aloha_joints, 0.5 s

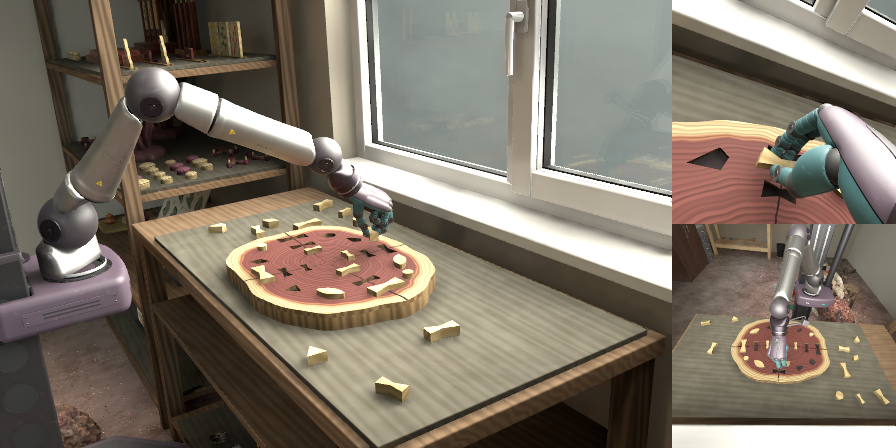R joints 47 44 31 79 -2 27 -10, 660 -211 92, 6 23 -97, 97 -24 0, 5, tips 15 37 124, 24 56 125, 6 57 125, -10 43 56, -22 42 51. Torso joints 516. Base. Camera -97 -1412 582, 46 83 -31, 86 -50 -6
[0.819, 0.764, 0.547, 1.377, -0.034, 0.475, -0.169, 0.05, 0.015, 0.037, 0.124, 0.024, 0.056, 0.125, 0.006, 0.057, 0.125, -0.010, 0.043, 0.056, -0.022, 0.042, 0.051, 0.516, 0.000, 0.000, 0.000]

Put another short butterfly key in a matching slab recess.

[0.982, 0.842, 0.702, 1.386, -0.063, 0.522, -0.367, 0.00, 0.018, 0.058, 0.115, 0.022, 0.045, 0.121, 0.006, 0.047, 0.120, -0.011, 0.044, 0.055, -0.021, 0.041, 0.052, 0.516, 0.000, 0.000, 0.000]
